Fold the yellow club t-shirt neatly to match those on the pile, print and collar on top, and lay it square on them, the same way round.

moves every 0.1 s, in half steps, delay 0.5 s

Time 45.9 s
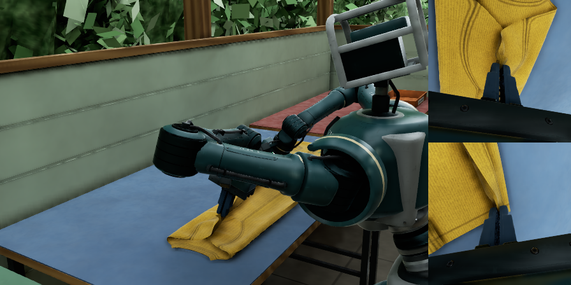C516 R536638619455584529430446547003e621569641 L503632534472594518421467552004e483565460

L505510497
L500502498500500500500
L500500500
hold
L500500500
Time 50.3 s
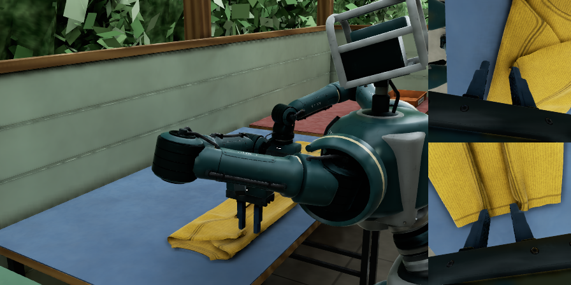C516 R551635609498600501417498555032e619566640 L519635523499600501416499555032e482566458

hold
R500500500 B500495500
B500488500
B500479500
B500474500
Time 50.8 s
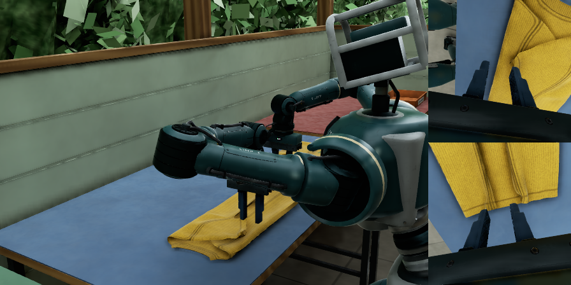C516 R552630609500600500417500555032e619564640 L520630523500600500416500555032e483565458

B500471500
B500471500
B500474500
B500480500
B500489500
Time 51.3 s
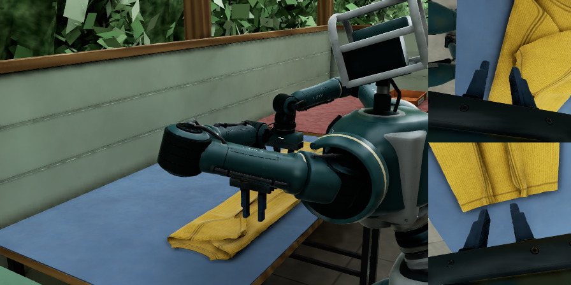C516 R555630614500600500417500555032e623564646 L523630528500600500416500555032e487565465

hold
hold
hold
hold
hold
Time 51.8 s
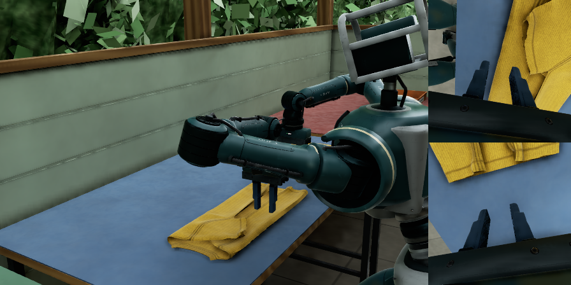C516 R563630625500600500417500555032e630565657 L531630540500600500416500555032e494565475

R503500494500508500500 L494498511500508500500
R506500491500514500503 L488496522500514500500
R508500489500518500500 L485494528500518500500
R509500487500522500500 L482494531500522500503
R509500485500524500500 L481496535500524500500
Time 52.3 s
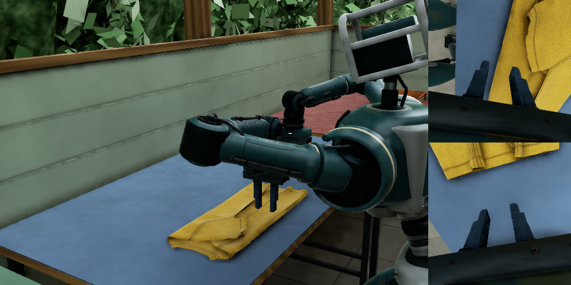C516 R563630625500600500417500555032e630564656 L531630539500600500416500555032e494565475

R509500483500524500500 L482496539500524500500
R510500481498526500500 L484496542500526500500
R510500481498528500503 L483496546502528500500
R508500481500530500500 L483496548502530500500
R508500481500532500500 L484496550500532500504
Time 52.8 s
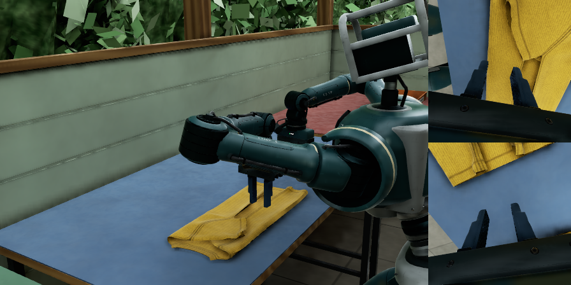C516 R565630622500600500428499569035e630564656 L526629547500600500428500569035e493565480

R506500481500532500500e494488497 L487498555500532500500e503498547
R506500481498532500503e493486495 L489498555502532500503
R504500480498534500500 L489500557502534500500
R502502480500534500500 L491500557500536502503
R500502478500536500500 L494502564500536502500
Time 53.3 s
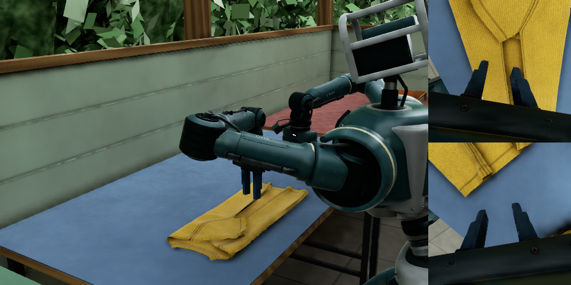C516 R567630617500600500449500586038e630563656 L522628560501600500449501586037e492567491

R500502478500536500504 L497504569502534500500
R498504477500536500500 L500506571502534500500
R497504475500534500500 L504506574502536500504e522506563
R495506475498534500500 L506508574502536500500
R494506478498534500505 L509510569502534500500
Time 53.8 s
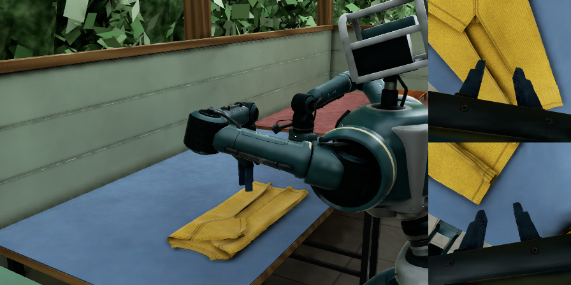C516 R568630611500600500480500598041e627560655 L519628576500600499480501598043e495568505

R494506480500534500500 L514510566502534500500
R494506480500534500500e478486490 L517510560502532500503
R495508485500530500500e480488490 L518510552502528500500
R494506489500524500500e485494495 L518510544500524500500
R494506491498520500500e488496498 L519510538500522500500
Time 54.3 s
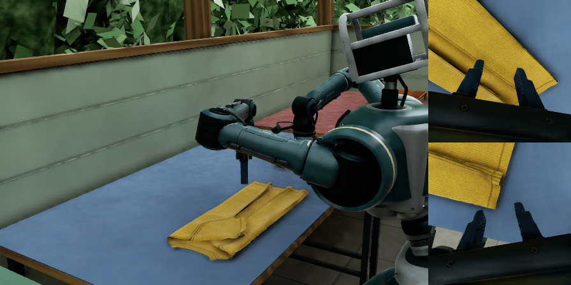C516 R567632605500600500513500599050e621558654 L520630595500600499513500599047e501571523

R493508493498518500500 L519510536502518500500
R495508493500516500500 L518510534502516500500
R495508493500516500500 L519512530502516500500
R497508493500514500500 L517512526500514502500
R497508495500512500500 L516510523500512502500
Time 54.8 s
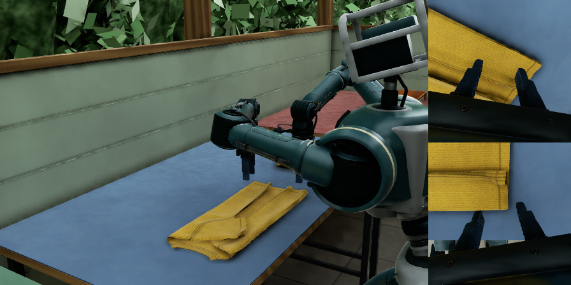C516 R565633601500600500538500592050e616555652 L525633609501600499538501592050e509575536

R499508496500512500500 L514508521500512500500
R498506498500510500500 L513506517502510500500
L508504510
hold
hold
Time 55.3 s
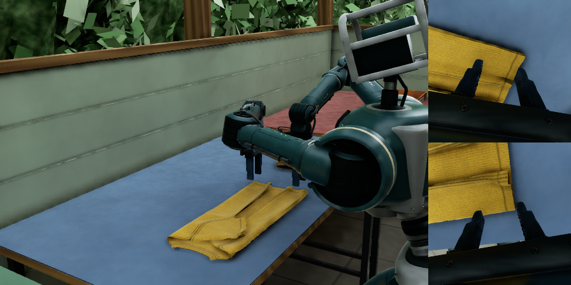C516 R564636600500600500551500586050e612555651 L530635617500600499551501586050e516578544

hold
hold
R498508500 L498508498
R498516498 L498516498
R500522498 L496522497e498502500
R500524498 L497524495
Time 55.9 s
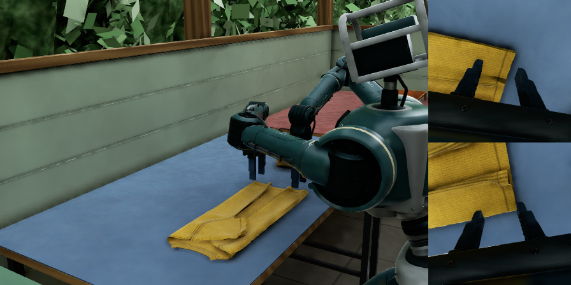C516 R564636599500600500555500584050e612555651 L532636620500600500555500584050e518579546

R500526498 L497524495
R498526498 L499526496
R500524498 L498522498
R500518498 L498518498
R500510498 L498510498
hold
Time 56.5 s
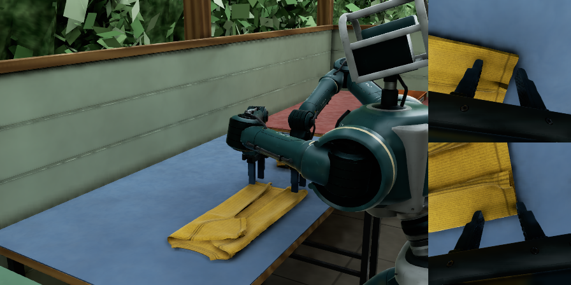C516 R564641599500600500555500584050e609558651 L531641619499600500555500584050e517581545

hold
R498506498498500500495 L498506498498500500494
R497506495498500500490 L497506495498500500490
R497506495 L495506495
R497506495500500500494 L495506495500500500494
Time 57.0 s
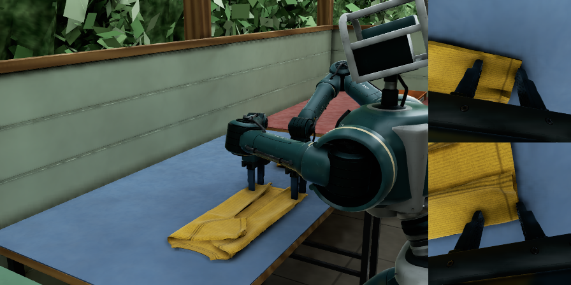C516 R564646598500600500555500584050e607559651 L531645618500600501555500584050e517582545

R497506493 L495506493
R497506493500500500495 L495506493498500500495
R497506495 L495506495
R497506495498500500494 L497506495500500500494
R497506493 L495506493
